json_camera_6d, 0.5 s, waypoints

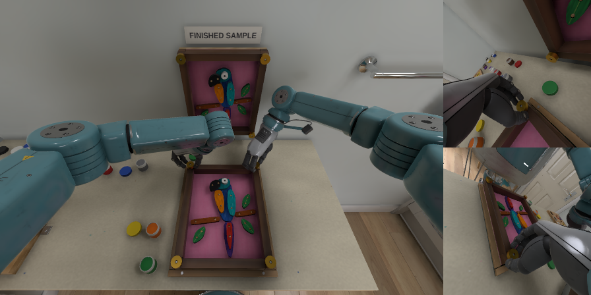R 114 55 606, 0 66 75, -77 48 -42, 24, tips 15 27 125, 24 66 125, 7 65 126. L -105 56 605, 0 66 75, 97 19 -17, 24, tips 16 -27 124, 24 -66 125, 6 -66 125. Base. Head 0 49. Camera 554, 0 -66 -75
{"right": {"position": [0.114, 0.055, 0.606], "rotation": [0.638, 0.578, -0.509, -0.770, 0.477, -0.424], "gripper": 0.024, "thumb": [0.015, 0.027, 0.125], "index": [0.024, 0.066, 0.125], "middle": [0.007, 0.065, 0.126]}, "left": {"position": [-0.105, 0.056, 0.605], "rotation": [0.258, -0.723, 0.641, 0.966, 0.193, -0.172], "gripper": 0.024, "thumb": [0.016, -0.027, 0.124], "index": [0.024, -0.066, 0.125], "middle": [0.006, -0.066, 0.125]}, "base": [0.000, 0.000, 0.000], "head": [0.000, 0.849]}

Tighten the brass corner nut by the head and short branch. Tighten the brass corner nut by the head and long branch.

{"right": {"position": [0.115, 0.055, 0.606], "rotation": [0.638, 0.578, -0.509, -0.770, 0.477, -0.423], "gripper": 0.004, "thumb": [0.016, 0.042, 0.121], "index": [0.023, 0.058, 0.124], "middle": [0.006, 0.057, 0.123]}, "left": {"position": [-0.105, 0.056, 0.605], "rotation": [0.260, -0.723, 0.640, 0.966, 0.194, -0.173], "gripper": 0.005, "thumb": [0.016, -0.038, 0.121], "index": [0.023, -0.062, 0.124], "middle": [0.006, -0.060, 0.124]}, "base": [0.000, 0.000, 0.000], "head": [-0.001, 0.849]}
